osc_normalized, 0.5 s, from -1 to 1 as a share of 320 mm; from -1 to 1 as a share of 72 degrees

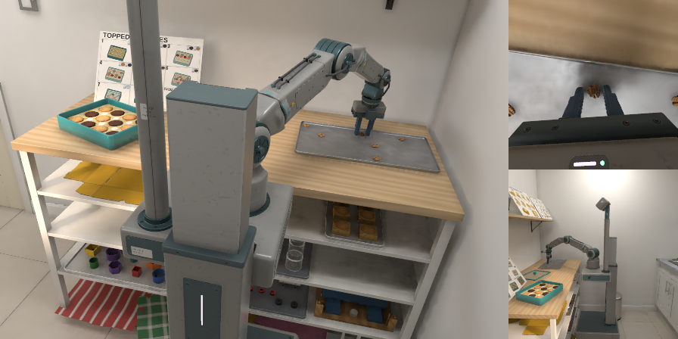R 695 -323 20, 12 3 -99, 25 -97 0, 33. Base. Camera -745 -189 630, 85 16 -50, 22 -97 6

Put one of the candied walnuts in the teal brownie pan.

[0.000, 0.000, -0.003, 0.000, 0.000, 0.000, 0.68, 0.000, 0.000, 0.000]
